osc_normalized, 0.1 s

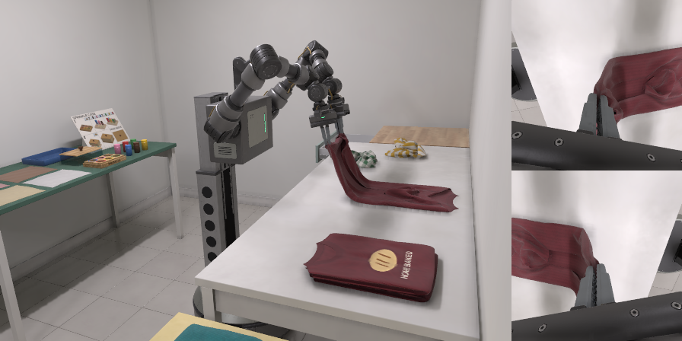R 505 -113 1091, 19 0 -98, -92 -34 -18, 3. L 503 105 1092, 18 0 -98, 93 -34 17, 4. Base. Camera 994 -1818 1495, -42 86 -28, 90 42 -5

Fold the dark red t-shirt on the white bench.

[0.094, -0.001, 0.050, 0.017, -0.049, -0.071, 0.94, 0.095, -0.001, 0.050, -0.019, -0.050, 0.071, 0.97, 0.000, 0.000, 0.000]
